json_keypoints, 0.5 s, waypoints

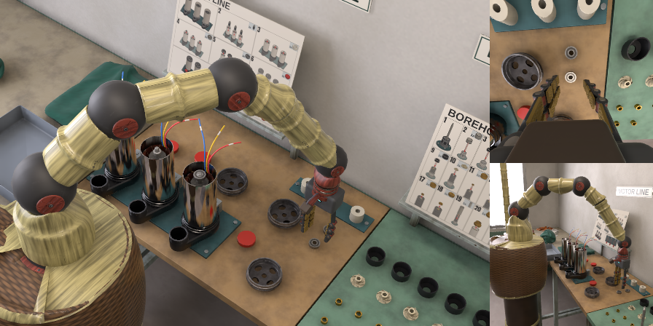R 599 -348 74, 0 0 -100, -2 -100 0, 54. Base. Camera -481 -851 1594, 56 39 -73, 60 -80 4
{"arm": {"points": [599.3, -348.8, 193.6, 600.2, -311.6, 73.7, 598.6, -385.2, 73.5]}, "base": [0.0, 0.0, 0.000]}

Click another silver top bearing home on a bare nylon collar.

{"arm": {"points": [598.9, -345.4, 145.4, 599.8, -308.2, 25.5, 598.2, -381.8, 25.2]}}
